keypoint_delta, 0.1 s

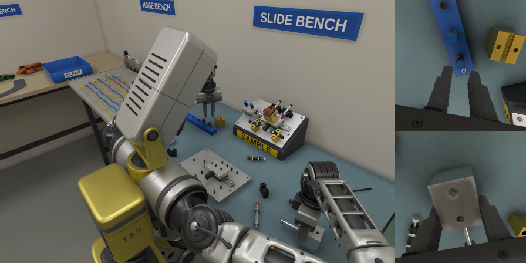R 261 618 409, 0 100 0, -60 0 -80, 45. L 20 563 987, 0 100 0, 99 0 17, 22. Base. Camera 659, -3 55 83, 100 6 0

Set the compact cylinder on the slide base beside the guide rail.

R496479506492500493508500506 L500500500 B500500500
